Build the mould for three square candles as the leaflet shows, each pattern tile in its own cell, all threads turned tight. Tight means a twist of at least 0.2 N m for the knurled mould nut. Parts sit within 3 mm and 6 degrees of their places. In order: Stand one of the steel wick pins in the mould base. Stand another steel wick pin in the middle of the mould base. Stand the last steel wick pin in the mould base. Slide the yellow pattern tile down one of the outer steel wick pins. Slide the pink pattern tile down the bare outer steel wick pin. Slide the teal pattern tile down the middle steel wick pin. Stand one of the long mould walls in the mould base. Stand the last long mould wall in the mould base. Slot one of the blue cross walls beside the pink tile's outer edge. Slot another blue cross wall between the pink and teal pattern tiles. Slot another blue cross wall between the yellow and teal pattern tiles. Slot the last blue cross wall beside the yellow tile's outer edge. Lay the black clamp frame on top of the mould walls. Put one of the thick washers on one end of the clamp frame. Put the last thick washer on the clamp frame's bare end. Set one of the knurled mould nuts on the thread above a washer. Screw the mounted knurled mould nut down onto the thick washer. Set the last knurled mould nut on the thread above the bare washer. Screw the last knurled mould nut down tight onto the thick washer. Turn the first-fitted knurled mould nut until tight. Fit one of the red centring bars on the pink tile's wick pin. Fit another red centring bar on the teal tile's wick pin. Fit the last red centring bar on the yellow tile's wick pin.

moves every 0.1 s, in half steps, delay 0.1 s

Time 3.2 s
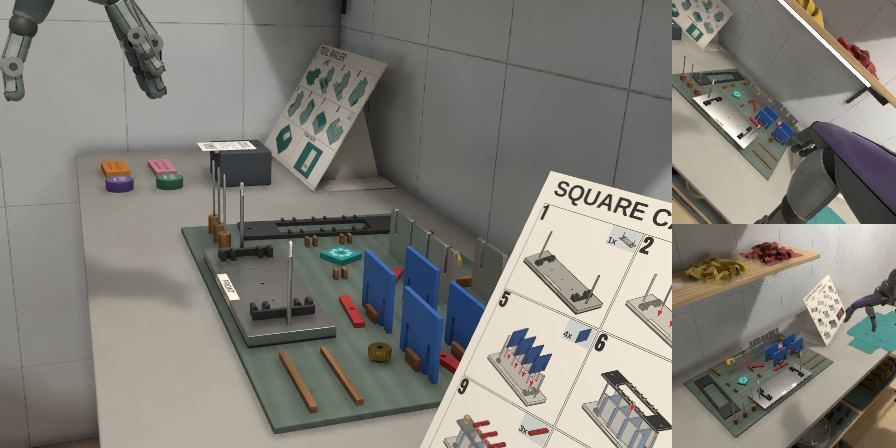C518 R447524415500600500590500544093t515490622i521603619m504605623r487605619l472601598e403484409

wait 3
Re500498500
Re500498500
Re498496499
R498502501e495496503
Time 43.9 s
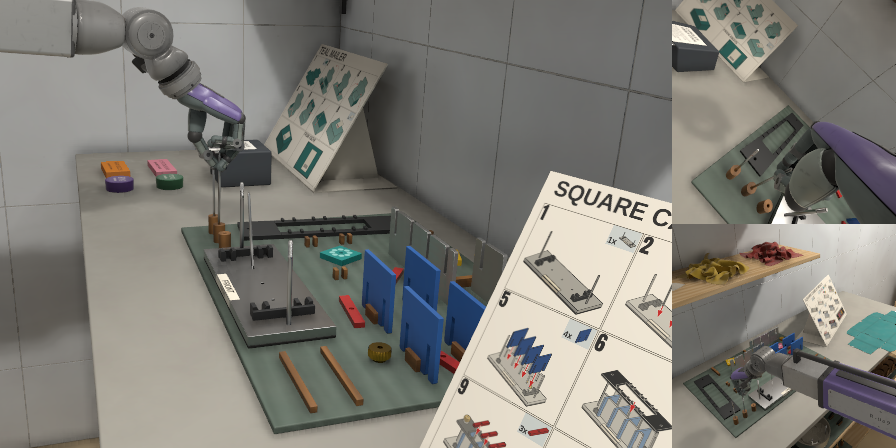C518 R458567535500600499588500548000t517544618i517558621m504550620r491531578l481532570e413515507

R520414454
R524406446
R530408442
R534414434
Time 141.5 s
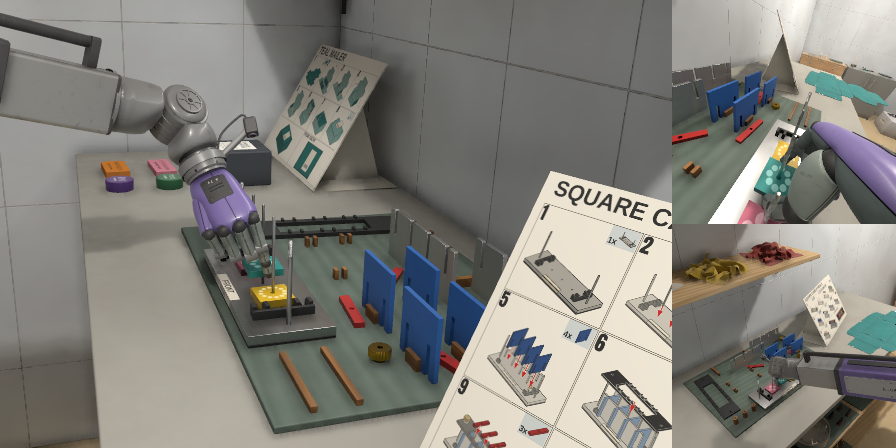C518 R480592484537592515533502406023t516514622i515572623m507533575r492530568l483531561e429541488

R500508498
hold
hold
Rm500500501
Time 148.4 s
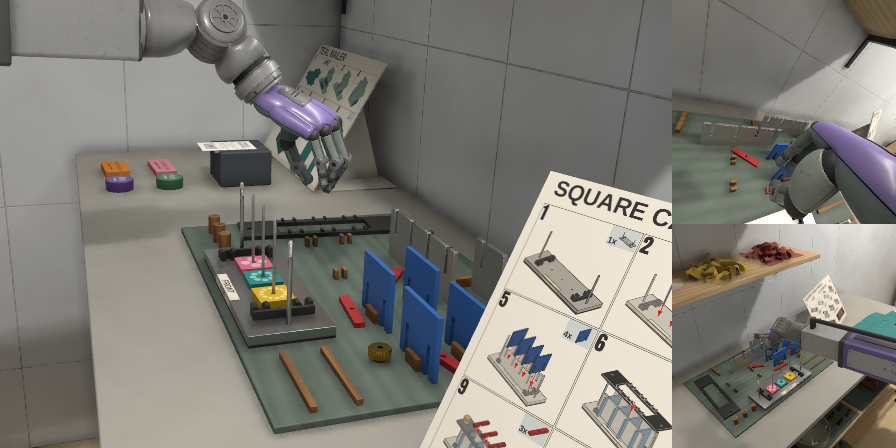C518 R501564493512598513596492474023t515529621i521566623m504567623r487568620l472570608e447516478

R559518528493464502500
R561518528491464502500
R565518527491462504500
R567518528491462504500
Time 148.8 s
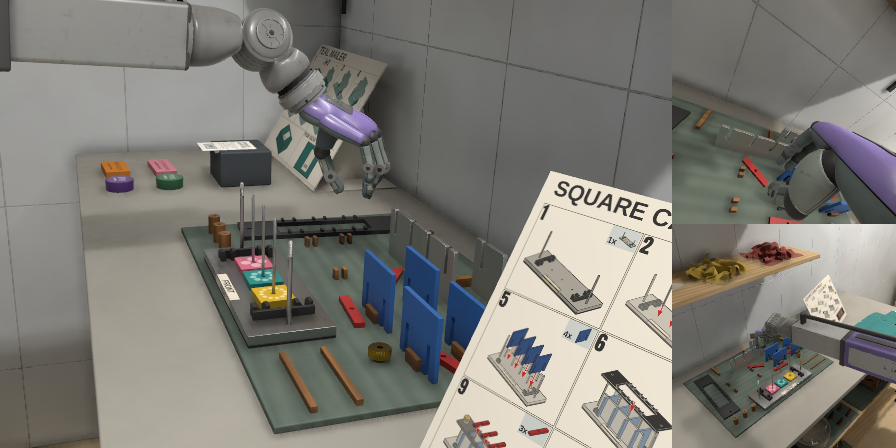C518 R513568498506599509600494500024t515528622i521567623m504568623r487568620l472570608e462518479

R569520530493462504500
R571522531493464504500
R567522530493468502500
R558524525493472502500
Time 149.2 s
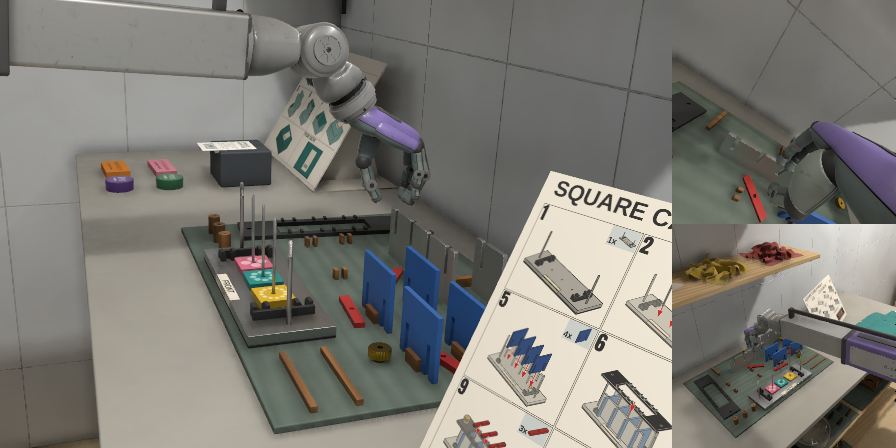C518 R527572504501600503597498526024t515528622i521568623m504568623r487568620l472570608e480521482

R541522517496480501500
R522516510498488501500
R509510504
hold
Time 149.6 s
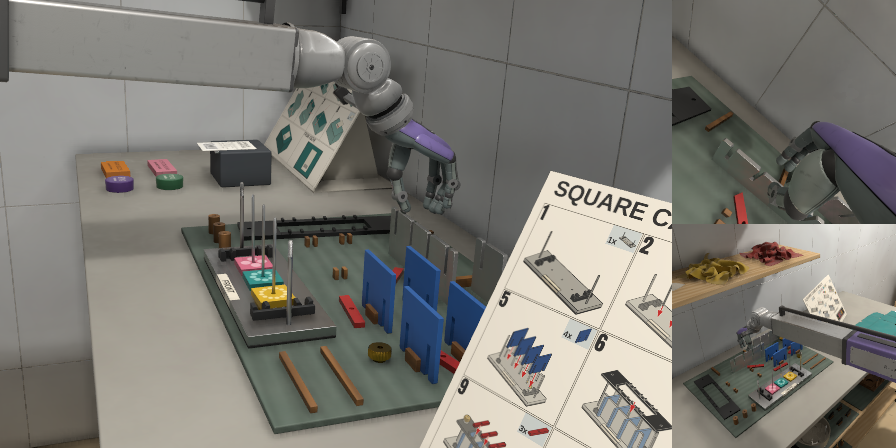C518 R535576508500600500592500538025t515528622i521568623m504568623r487568620l472570608e487524484

hold
hold
R499498498
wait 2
R499504498
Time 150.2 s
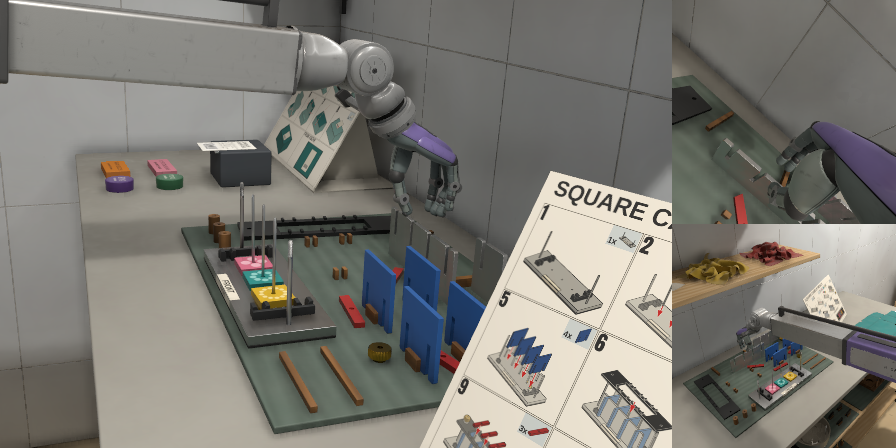C518 R535577508500600500593500538025t515528622i521568623m504568623r487568620l472570608e487524484

R499512498
R500524498
R500530498
R500530498
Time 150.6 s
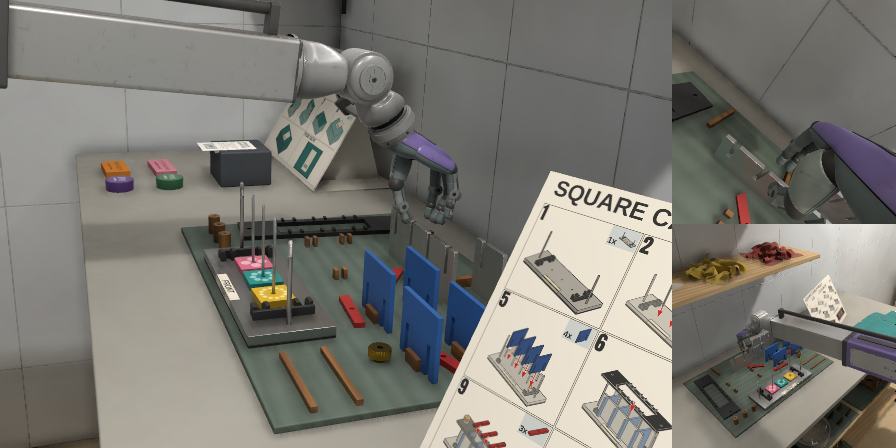C518 R535582508500600500593500538025t515528622i521568623m504568623r487568620l472570608e488528484

R499524498
R499516498
R499508498
hold
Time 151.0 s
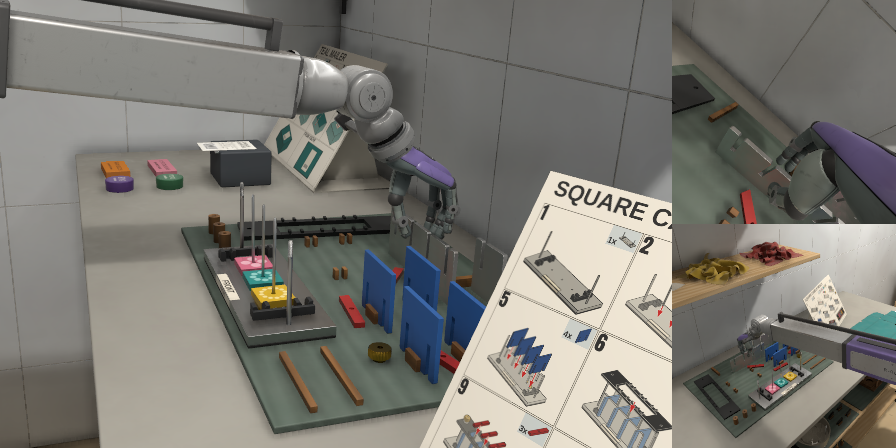C518 R535585508500600500593500538025t515528622i521568623m504568623r487568620l472570608e488532484

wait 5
R498496500
hold
hold
hold
Rt500503500i500498500m500497500r500495500l500495500
Rt500504500i500496500m500496500r500494500l500494500
Rt500504500m500495500r500494500l500494500
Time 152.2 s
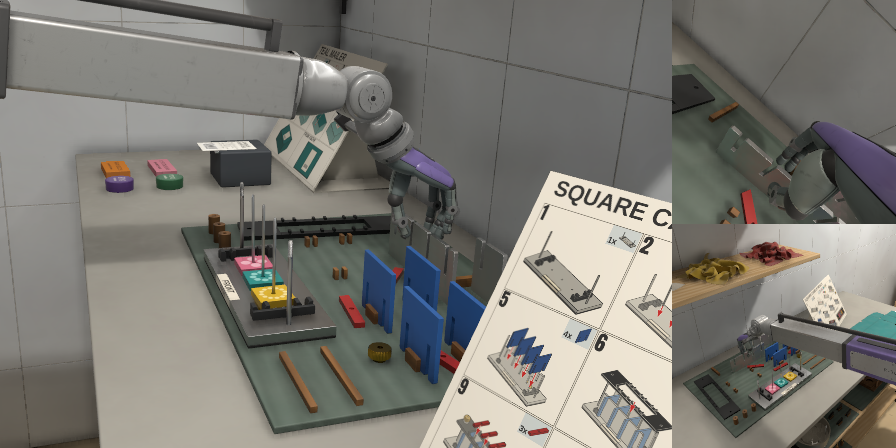C518 R535585508500600500593500538020t515530622i521566623m504565623r487564620l472566608e488532484

Rt500504500i500496500m500495500r500494500l500496500
Rt500504500i500496499m500496500r500494500l500496500
Ri500496499m500495500r500494500
Rt500504500m500495500r500494499l501497500
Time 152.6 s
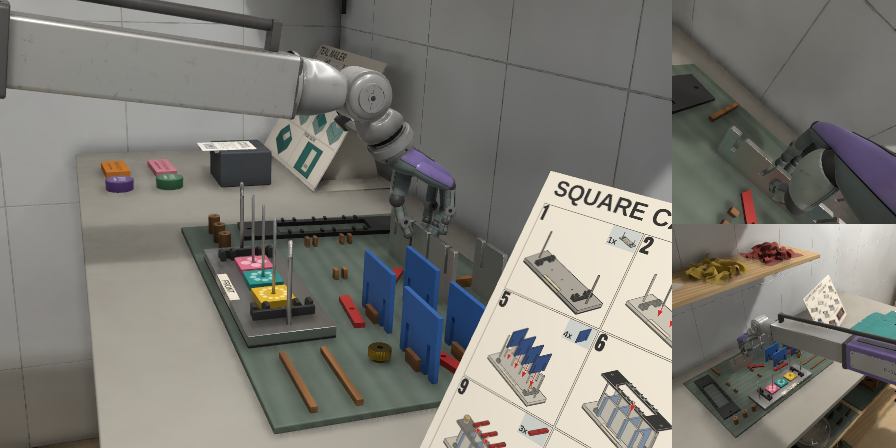C518 R535585508500600500593500538012t515534622i521561622m504560623r487558620l472562608e488532484

Ri500500501m500495500r500495499l501497500
Rt499504500m500495500l500497500
Rt499499500m500495500r500499500l500496500
Ri500498500l500496500
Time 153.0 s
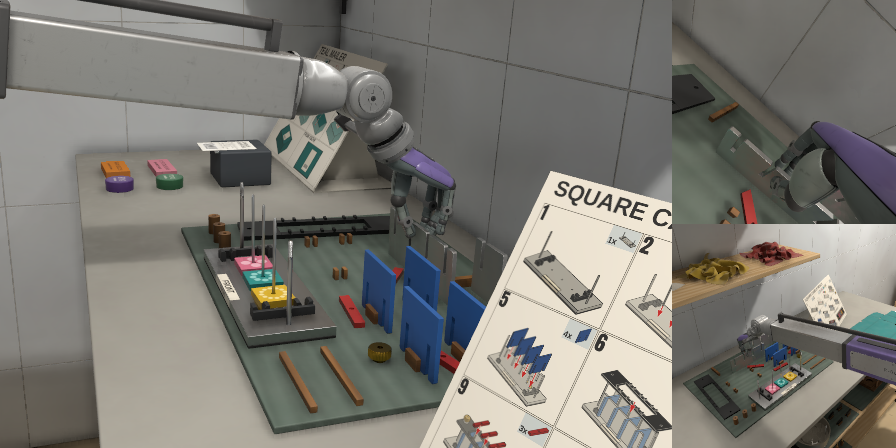C518 R535585508500600500593500538006t515536622i521561622m504555623r487553619l472558608e488532484

Ri500495499m500501500l500496499
Rr500501500
Ri500495499
Rt500501500i500495499l500501500
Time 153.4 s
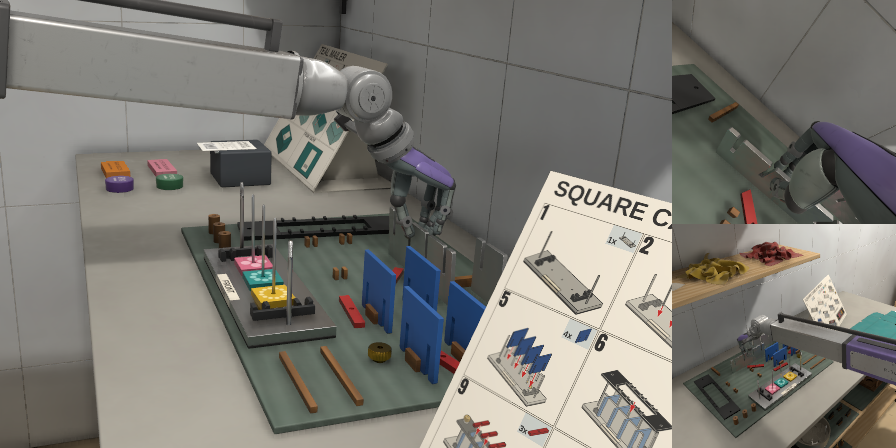C518 R535585508500600500593500538006t515535622i521556621m504555623r487554619l472554607e488532484

Rt501509497m500496499r500499500l500500501
Rt502518494i499493498m500494498r501498499l500498500
Rt503524490i499490497m500493497r501497499
Rt503522490
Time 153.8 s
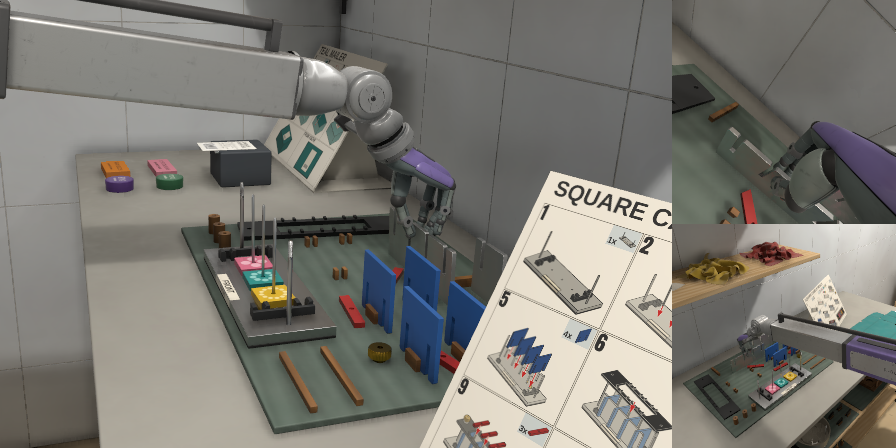C518 R535585508500600500593500538001t515538622i521554621m504554623r488553619l472552607e488532484

Rt503522490i499488495m501491496l500497499
hold
hold
R499494498
R499488498
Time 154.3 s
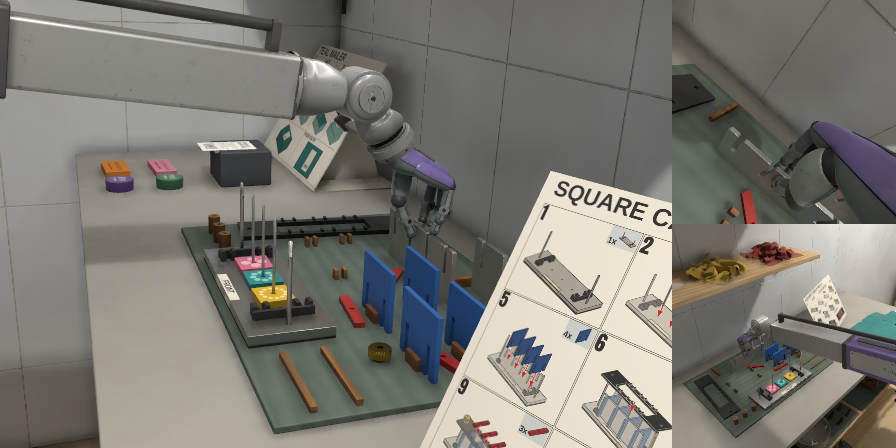C518 R535585508500600500593500538001t515538622i521554621m505553623r488553619l472549606e488531484

R499472498
R498456500
R495436497
R487424495
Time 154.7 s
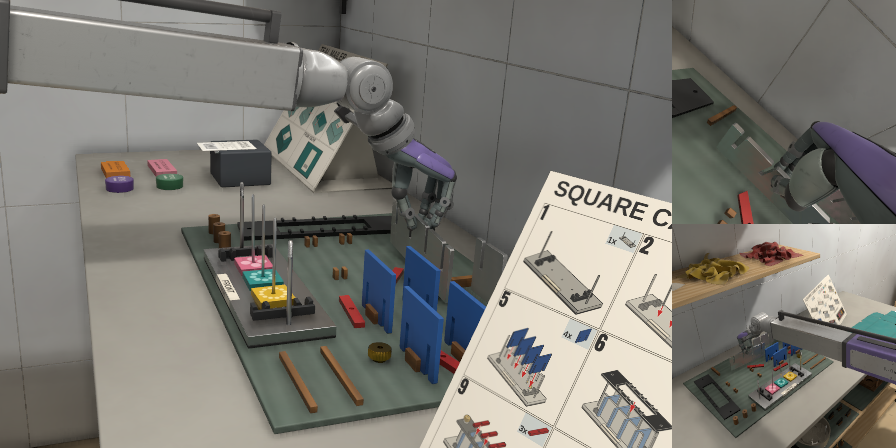C518 R535580508500600500593500538001t515538622i521554621m505553623r488552619l472549606e487525484

R472418489
R455422482
R436436475
R421452471
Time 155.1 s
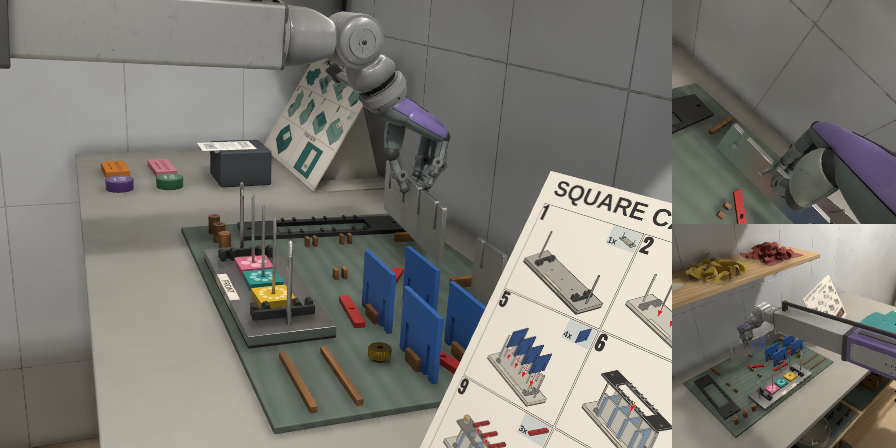C518 R528564505500600500593500538001t515538622i521554621m505553623r488552619l472549606e479512481

R409474468
R404490465
R402508464
R406520465
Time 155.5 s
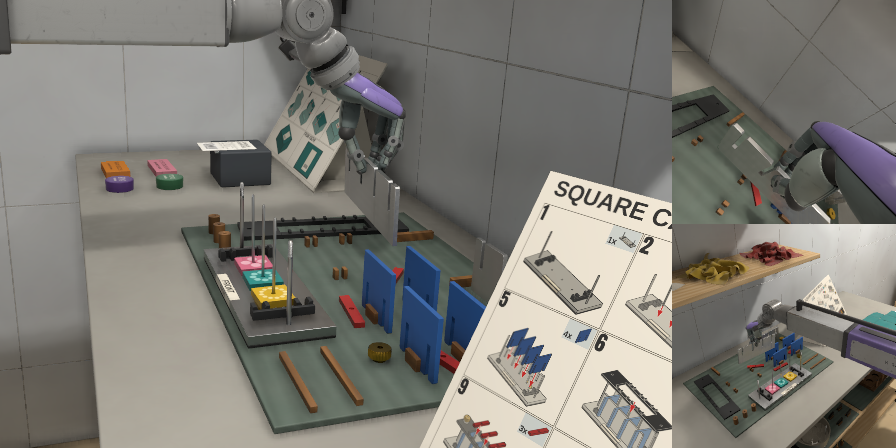C518 R510560499501600500593499538001t515538622i521554621m505553623r488552619l472549606e460510474

R413534469
R421542471
R440544478
R459540483
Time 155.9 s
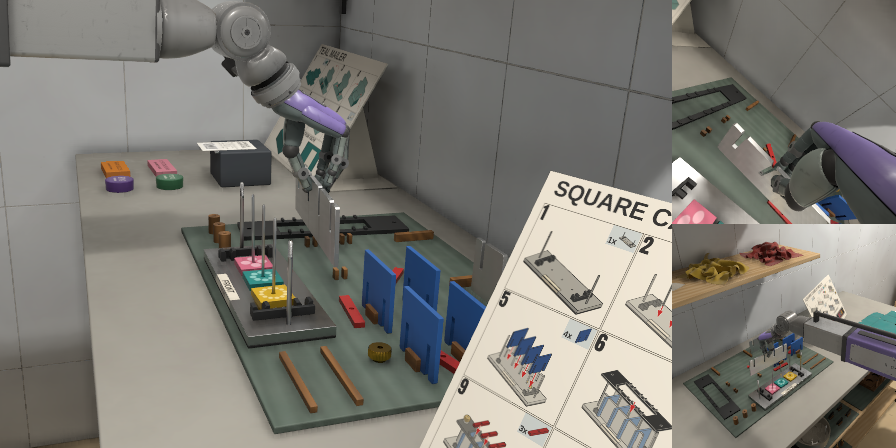C518 R493568493501600500593499538001t515538622i521554621m505553623r488552619l472549606e445517468

R478530490
R491518496t501522490i499488496
R496508499
hold
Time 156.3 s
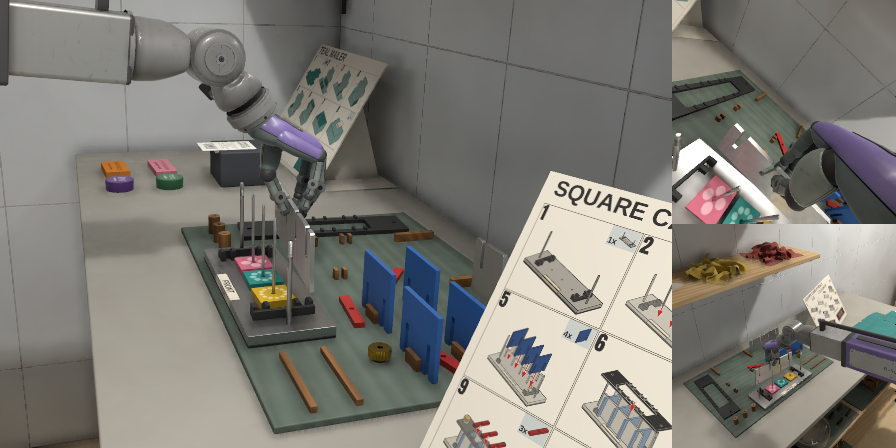C518 R489574492500600500593500538001t515538622i520555621m505553623r488552619l472549606e442521467

hold
hold
R500496498
hold
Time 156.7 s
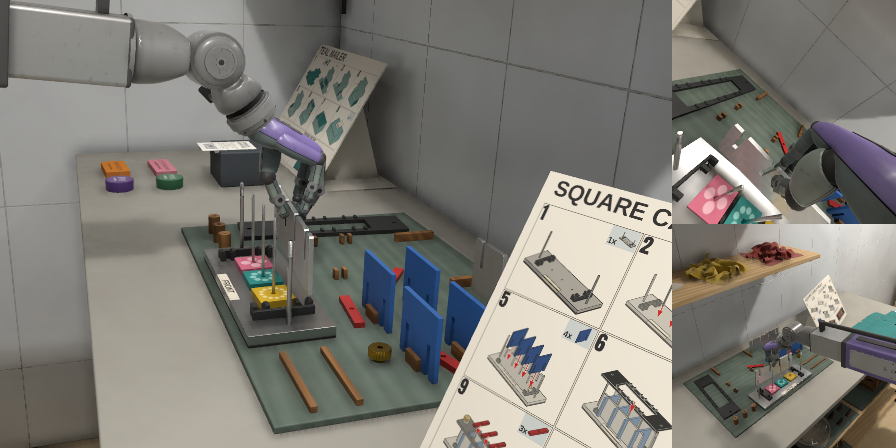C518 R489574492500600500593500538000t515538622i520554621m505553623r488552619l472549606e442521467

hold
R499496498
hold
R497496497
R495496497498498500500
R491498496496496501500
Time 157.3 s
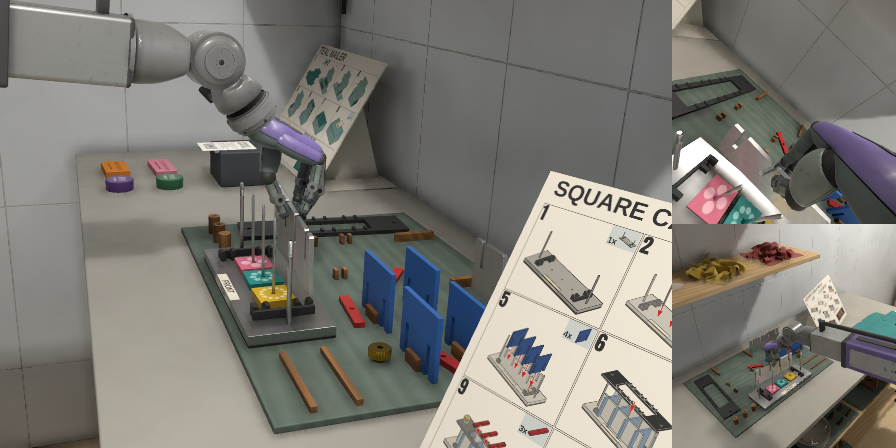C518 R489574492500600500592500538000t515538622i520554621m505553623r488552619l472549606e442521467

R489498495494494500500
R486498497494494500500
R486500497496494501500m500491495r499500500
R490502499496494501500
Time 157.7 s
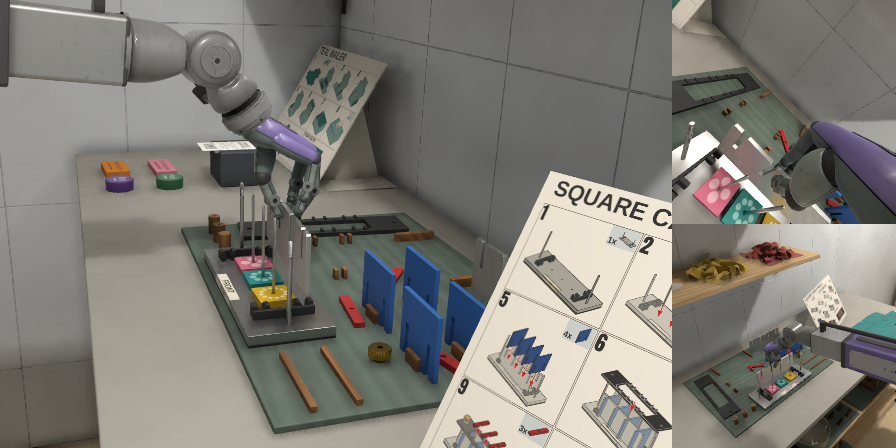C518 R486575491500600495590502543000t515538622i520554621m505553623r488552619l472549606e440521468

R494502500
R498502501r501498499
hold
hold
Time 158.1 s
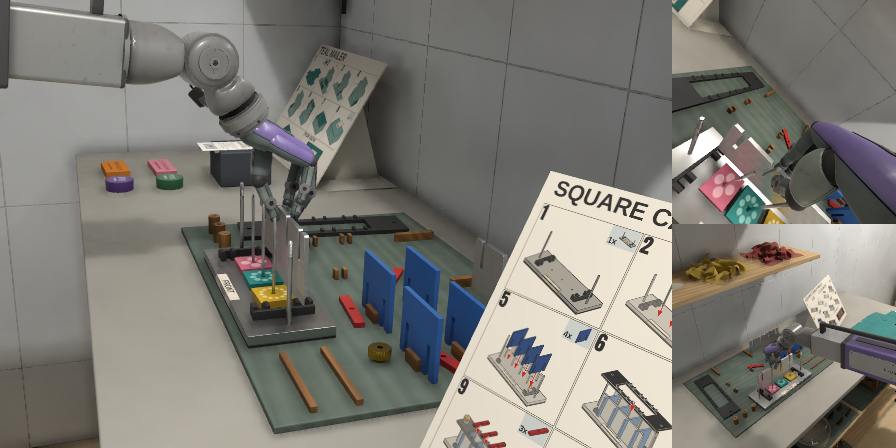C518 R486576492499600495590503543000t515538622i520554621m504553623r488552619l472549606e440522468

hold
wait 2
R499496498501500502500t501522490r499500500
R499498498
R499504498
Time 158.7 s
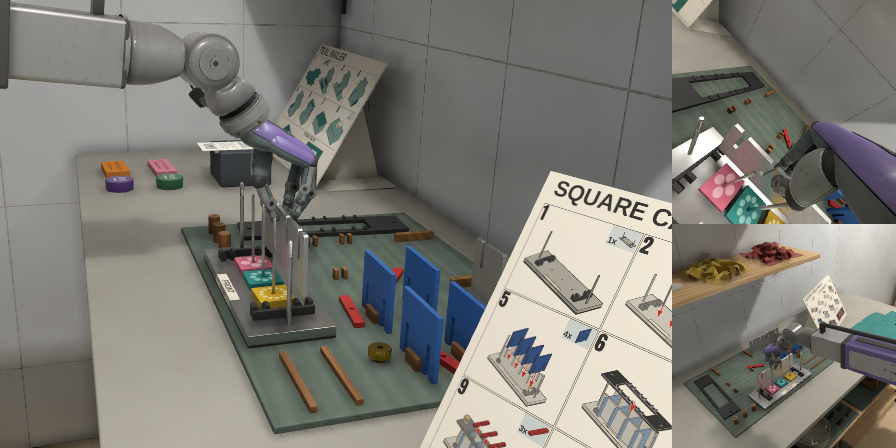C518 R486576491498600495590504543000t515538622i520554621m504553623r488552619l472549606e441522468

R499508498500500502500
R499510498
R499508498
R500506494
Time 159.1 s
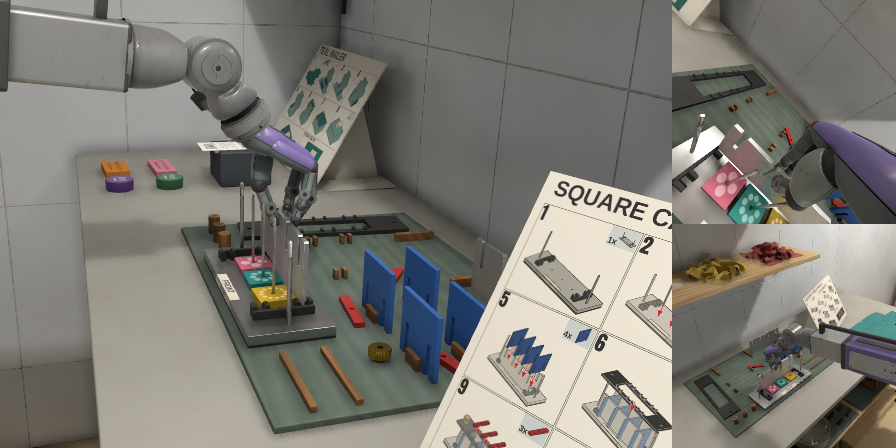C518 R486578491497600495590505543000t515538622i520554621m504553623r487552619l472549606e441524468

R500502492
R501500488
R501498490r501499500
R500502494
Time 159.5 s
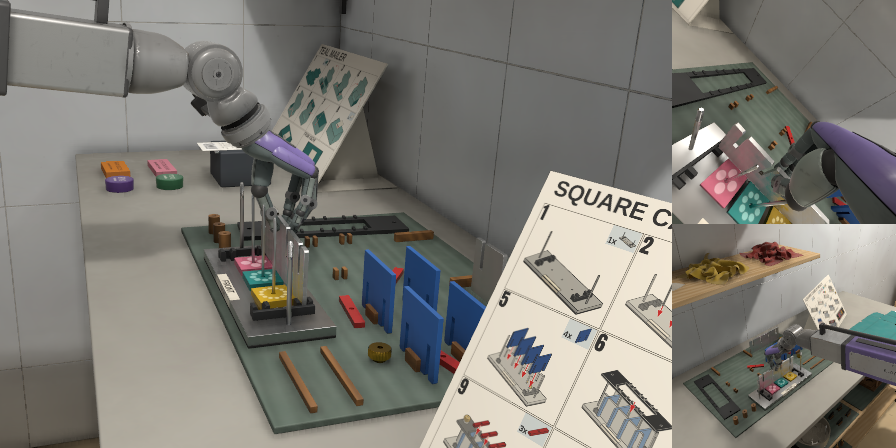C518 R486579490497600495590504543000t515538622i520554621m504553623r487552619l472549606e441524466

R498504501
R497506503
R497508505
hold
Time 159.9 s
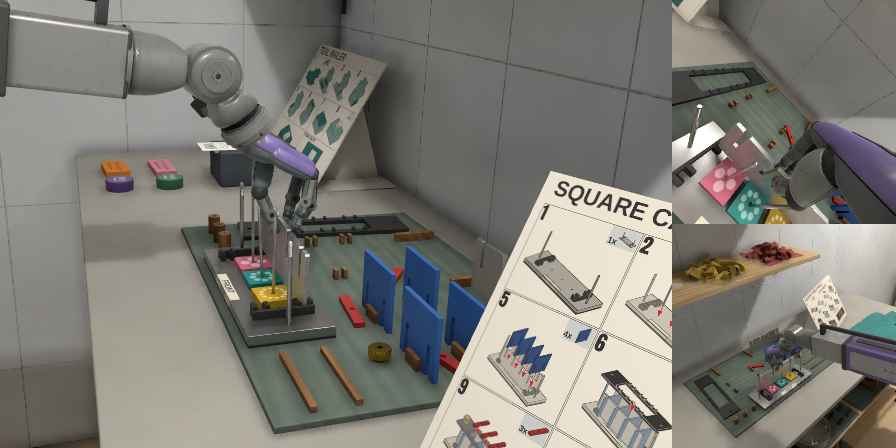C518 R486580490498600495590504543000t514538622i520554621m504553623r488552619l472549606e441525467

hold
hold
Rm500492496r500498499
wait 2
R498504501
R498500501
R498498500
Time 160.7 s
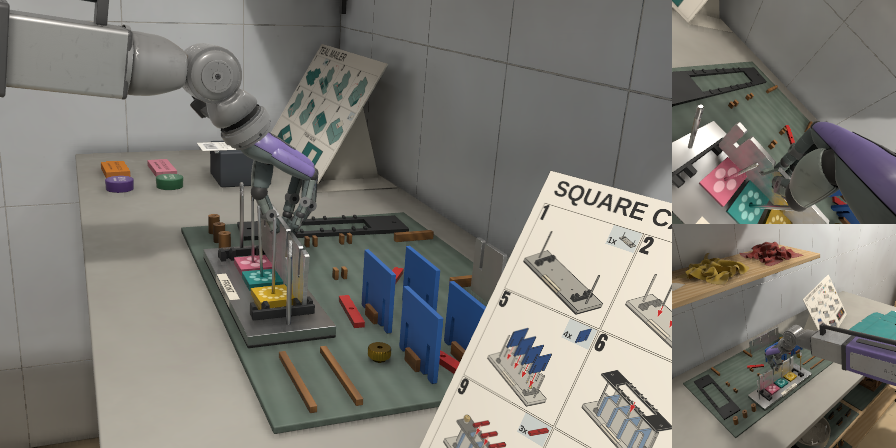C518 R486580490498600495590504543000t514538622i520554621m503552623r488552619l472549606e441525467

R499496496
R500496492
R502498490
R501500494
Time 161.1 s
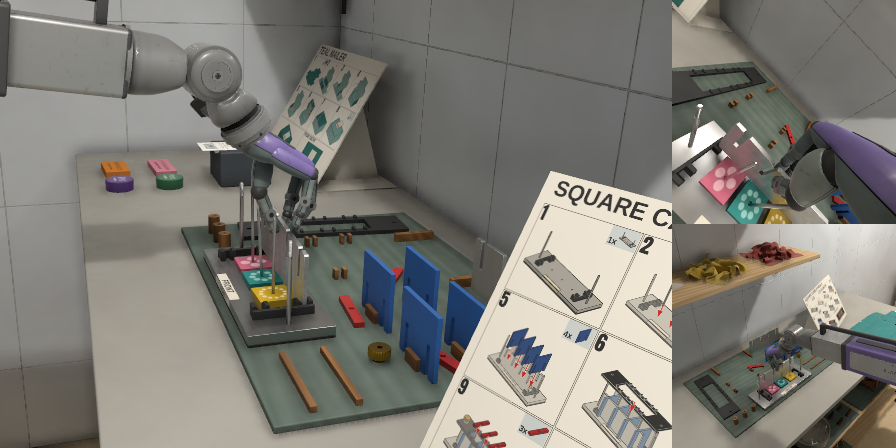C518 R486579490497600495590504544000t515538622i520554621m503552623r488551619l472549606e441524466

R499504498
R498506500
R498506501
hold
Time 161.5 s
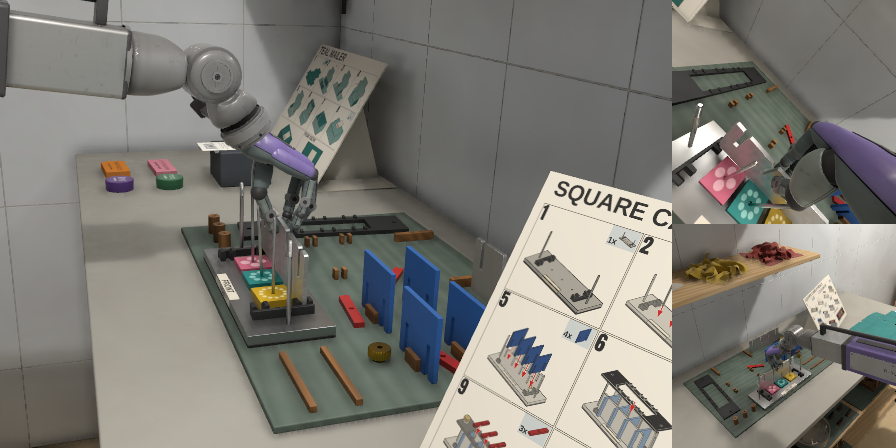C518 R486580490498600495590504543000t514538622i520554621m503552623r488551619l472549606e441525467

R498506500
hold
hold
Ri500489496r500499500
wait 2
R500502500
R500500500
R501498496
R500496492
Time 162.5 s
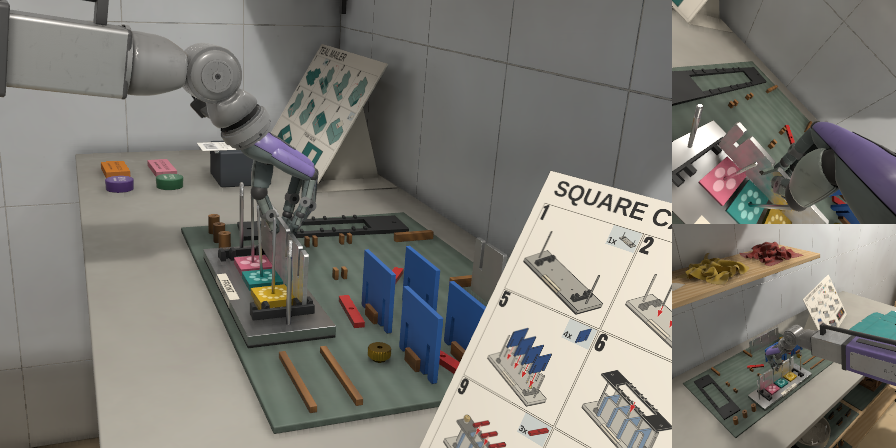C518 R486580490497600495590504543000t514538622i520554621m503552623r488552619l472549606e441525467

R501496488
R503496486
R503502488
R502506492
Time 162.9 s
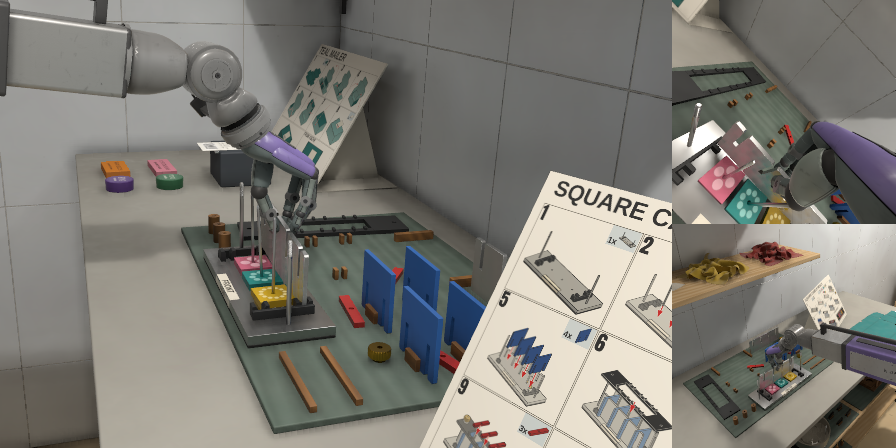C518 R486579489497600495590504544000t516538622i520554621m503552623r488551619l472549606e442524466

R499508496
R499508498t498522489i500490496
hold
hold
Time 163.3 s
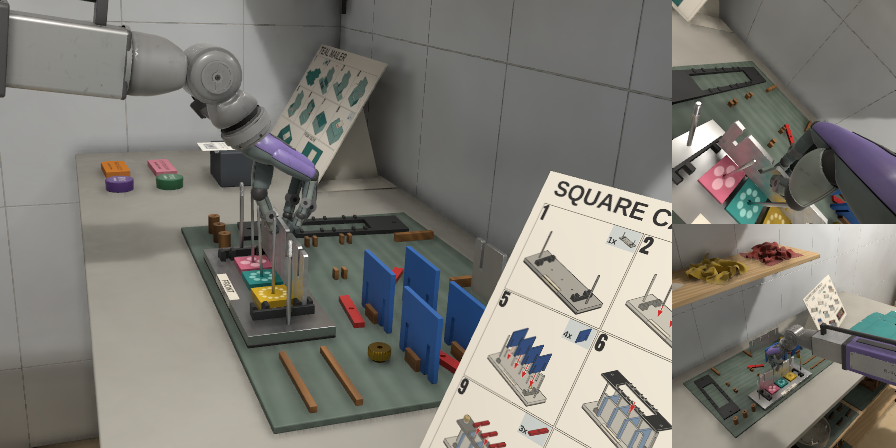C518 R486580489498600495590504543000t516538622i521554621m503552622r488551619l472549606e441525466

R501506496
hold
Rt497522490
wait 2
R501504496
R501500496
R499494496
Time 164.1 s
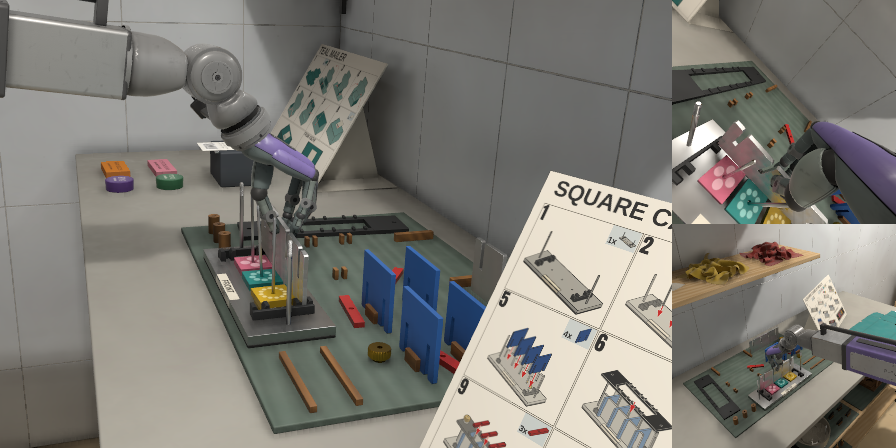C518 R486580489498600495590504543000t516538622i521554621m503552622r488551619l472549606e442525466

R499488496
R499482496
R500478498
R500476498t497522490m502492496r500498499
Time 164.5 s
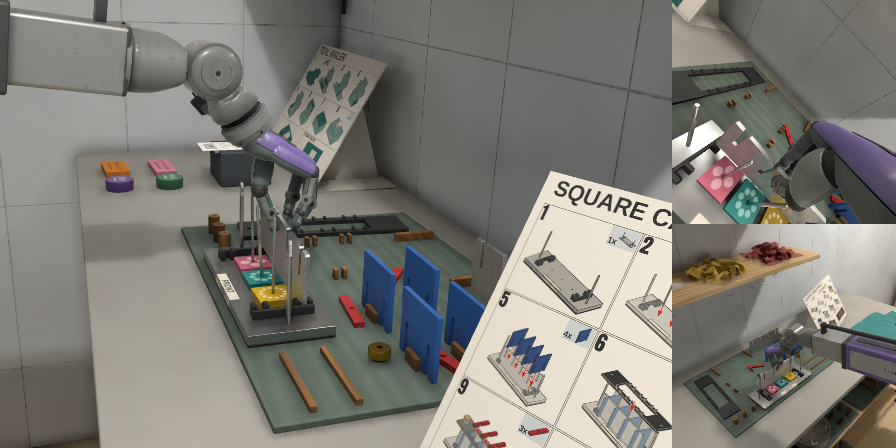C518 R486578489497600495590505543000t515538622i521554621m503552623r487552619l472549606e441523466

R500478498
R499482498
R498488500
hold
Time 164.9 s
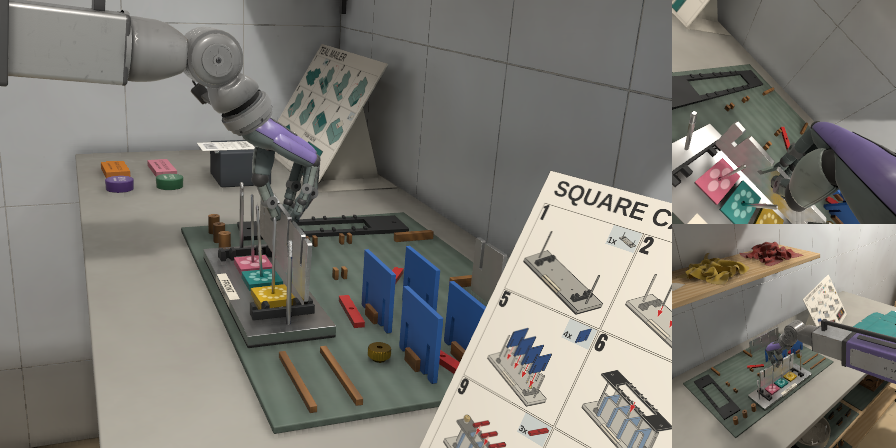C518 R487574489497600495590504543001t515537622i521553621m505553623r487552619l472549606e441520466

hold
R499496498
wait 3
R498498500
R498500501498502500500
R499502504496502499500
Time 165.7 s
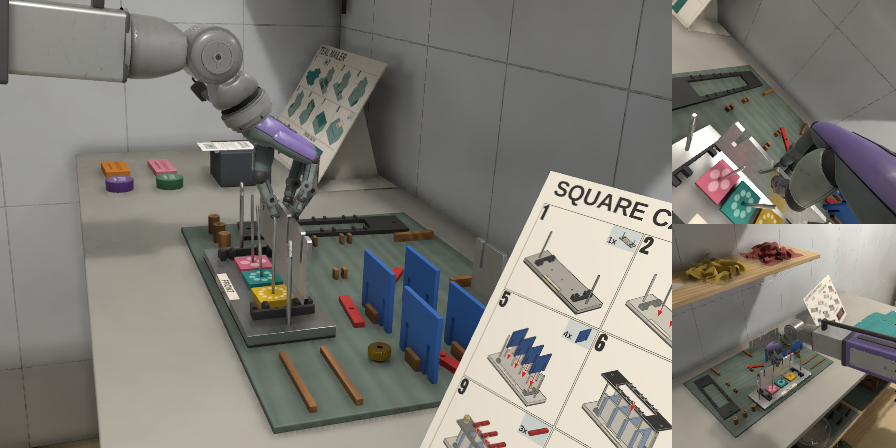C518 R486574489497600495590505543001t515537622i521553621m505553623r487552619l472549606e441520466

R499502504494502499500
R499500504494502499500
R497500503494502499500
R497502503
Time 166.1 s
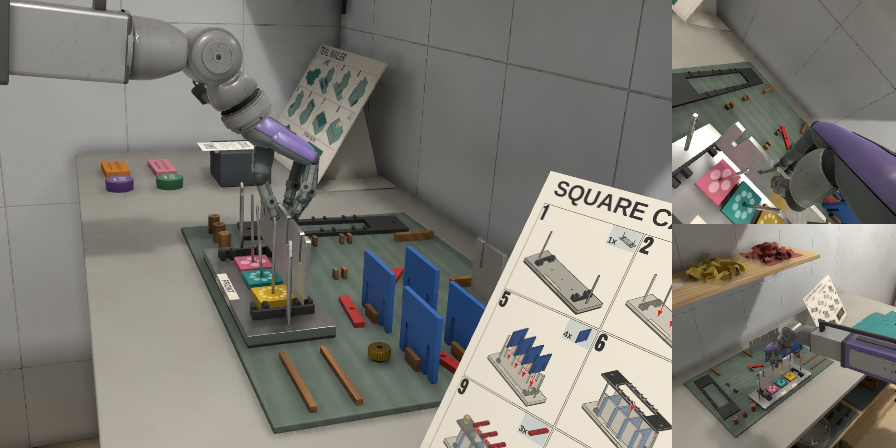C518 R486575490498600491591505542001t515537622i521553621m505553623r487552619l472549606e441521469

R499502504497502497500
R499500504495502497500
R497500503494500499500
R497502503496500499500
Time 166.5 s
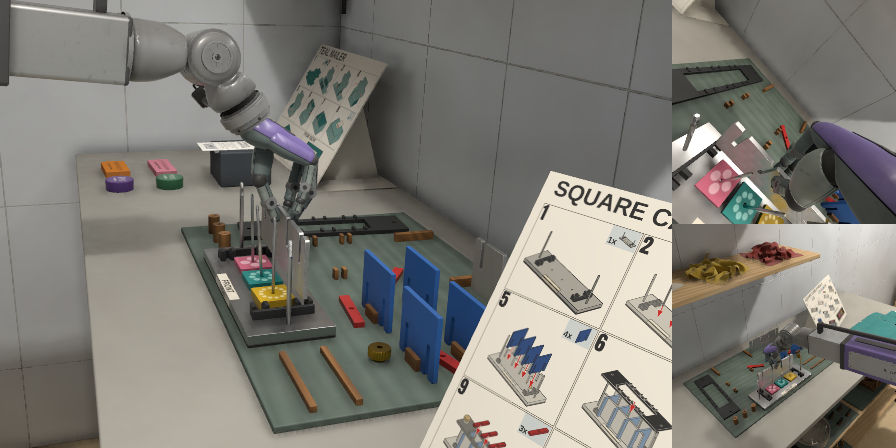C518 R486576491499599487591506540001t515537622i521553621m505553623r487552619l472549606e440521472

R500504502496502499500
R500508500
R499510498
R499508496
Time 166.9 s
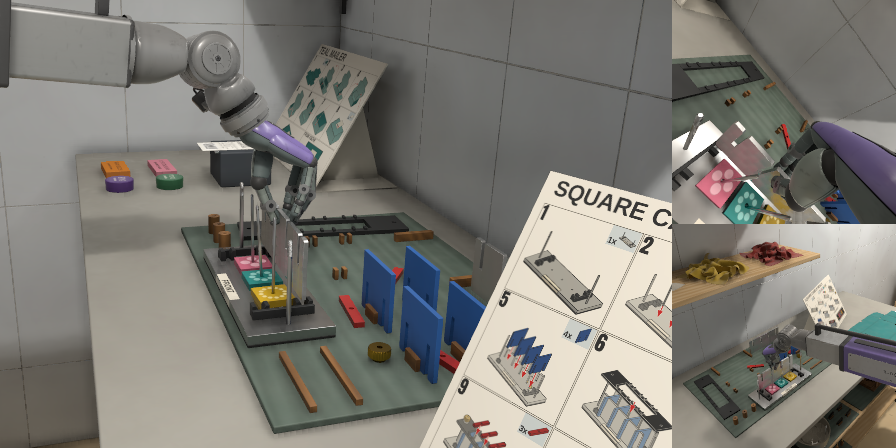C518 R486578492500599486592506540001t515537622i521553621m505553623r487552619l472549606e440523473

R500506492
R503502488
R503500488
R500500494
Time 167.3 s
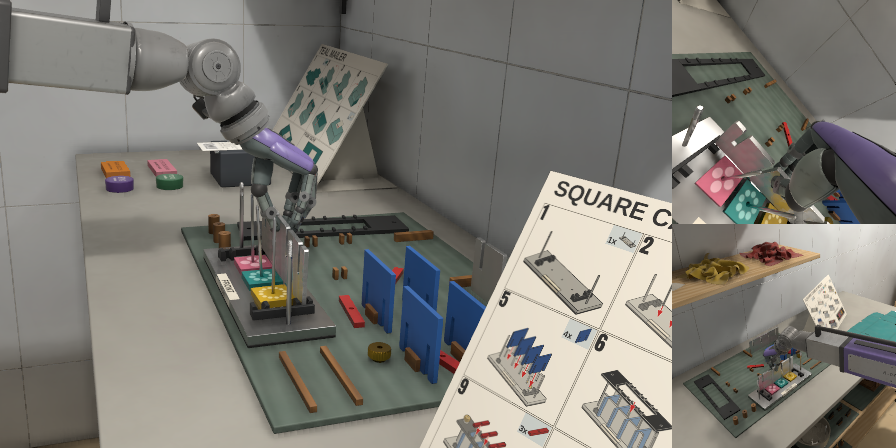C518 R487579490500599486592506540001t515537622i521553621m505553623r487552619l472549606e441524472

R496504499
R496506501
R496506501t497522490i500491497m500493497r501497499
hold
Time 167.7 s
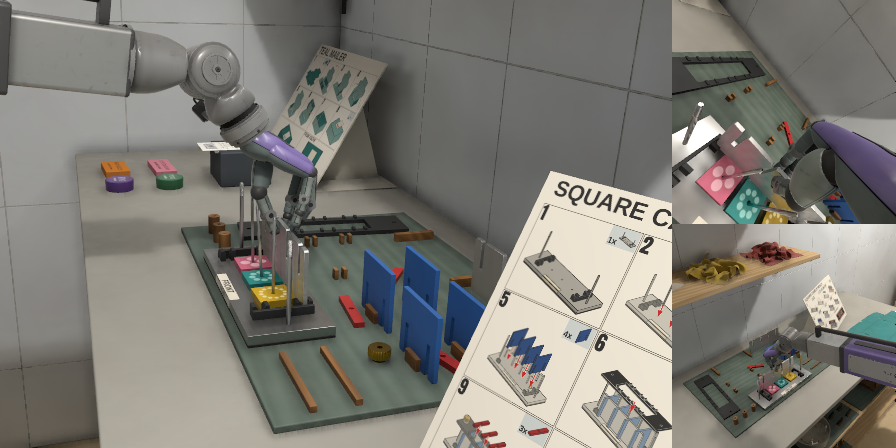C518 R486581490500599486592506540001t515537622i521553621m505553623r487552619l472549606e440526472

R498498500
Ri499492497
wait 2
R498498500t498511496i499496499m500496499r500498499
Rt501500500i501500500m500499500r500499500
Rt500499500i500501500m500501500r500501500l500501500
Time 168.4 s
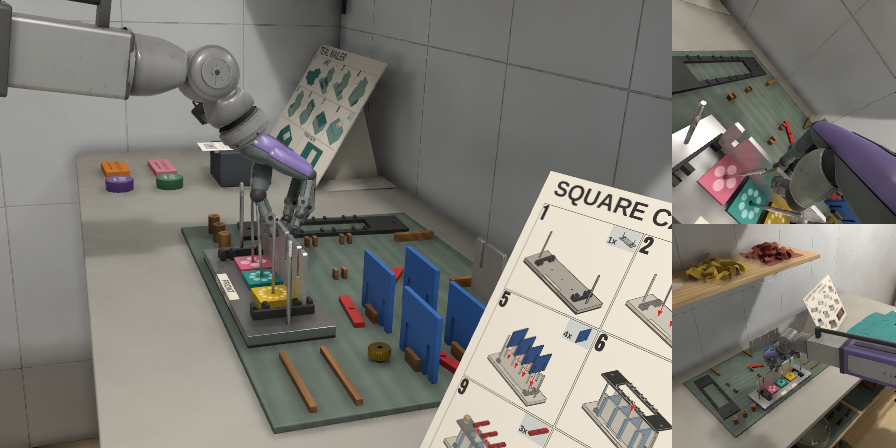C518 R486581491500599486592506540002t514537622i522554621m504553623r488551619l472549606e440526472

hold
R499498498t500500499i500501500m500501499r500502500l500502500
Rt500500499i500501500m500502499r500502500l500502501
Rt500496499i500505501m500505500r500506500l500505501
Rt500493500i500511502m500509500r500507500l500511501
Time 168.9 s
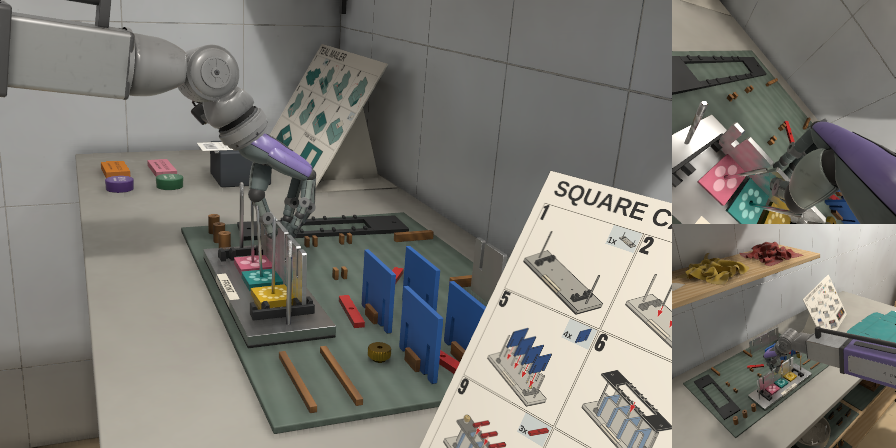C518 R486581491500599486592506540006t515535622i522556621m504555623r488554619l472552606e440526472

Rt500494500i499509501r500508500l500514501
Rt500498501i499504501r500506500l500509500
Rt500502500r500504500l501505500
hold
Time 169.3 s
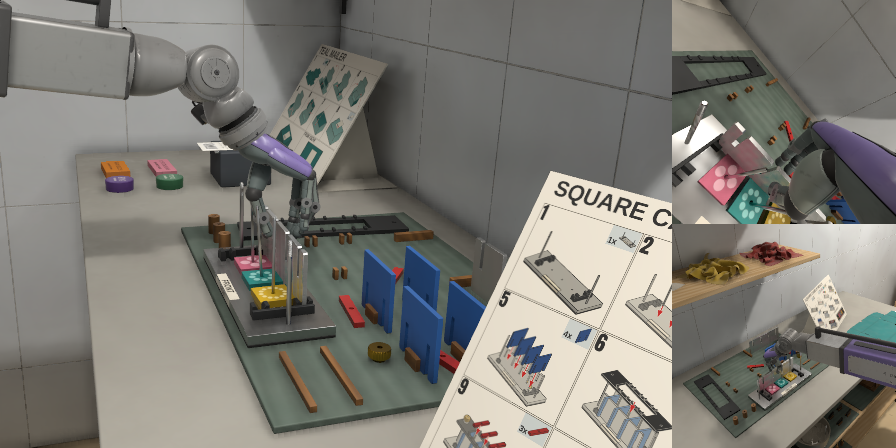C518 R486581491500599486592506540020t515529622i521564623m504563623r488563619l472565608e440526472

R500494498
R500486498
R499468498
R499446498
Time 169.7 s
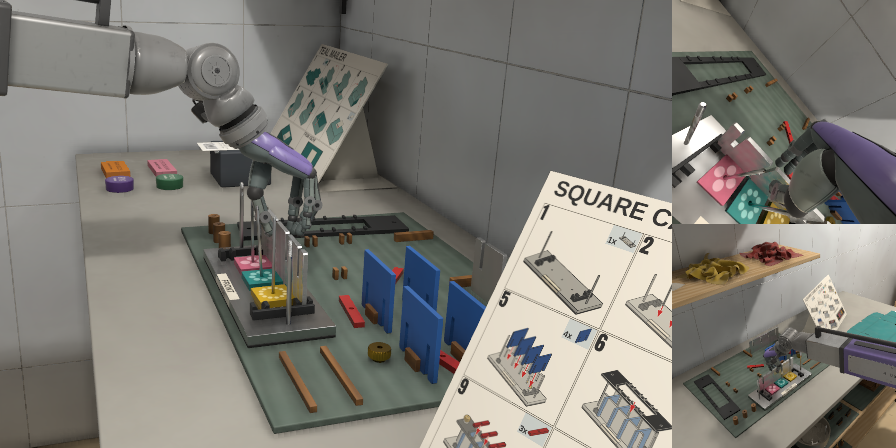C518 R486580491500599486592506540018t515531622i521564623m504563623r487564619l473566608e440523472

R499438498
R499444498
R499464498
R499482498
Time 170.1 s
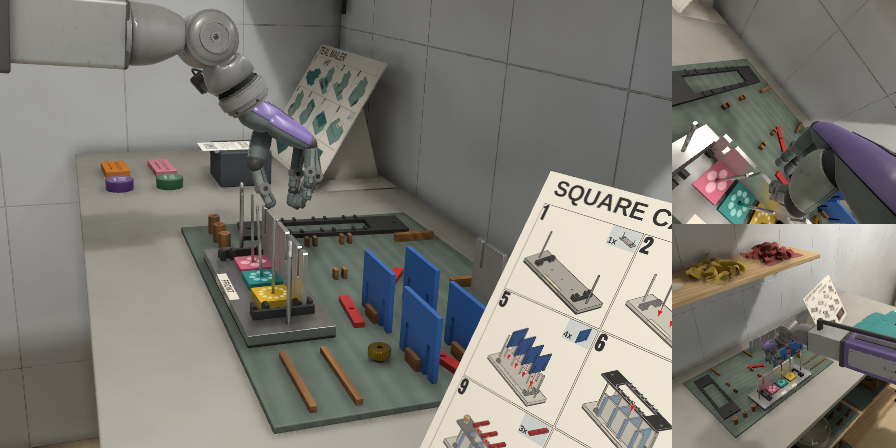C518 R486568491500599486592506540018t515531622i521564623m504563623r487564619l473566608e440515472

hold
hold
R500498500
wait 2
R499492498t500499500i500501500m500502500r500502500l500502500
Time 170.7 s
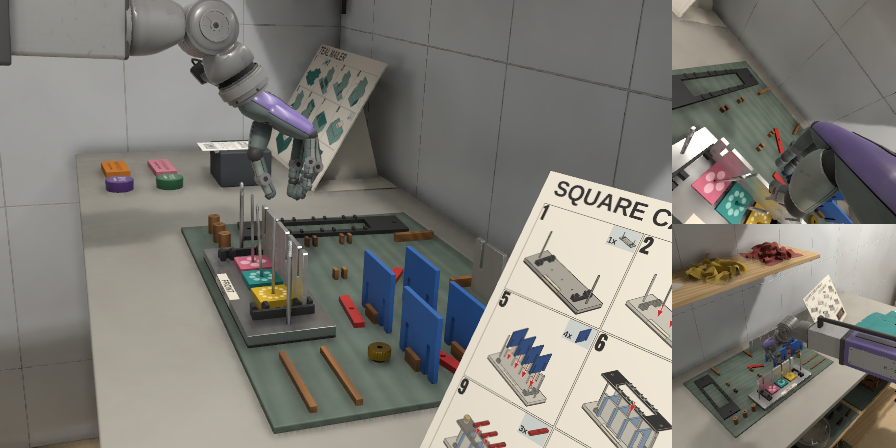C518 R486567491500599486592506540018t515531622i521564623m504563623r487564619l473566608e440514472

R499486498t500496500i500504500m500504500r500504500l500504500
R500482498
R500482498
hold
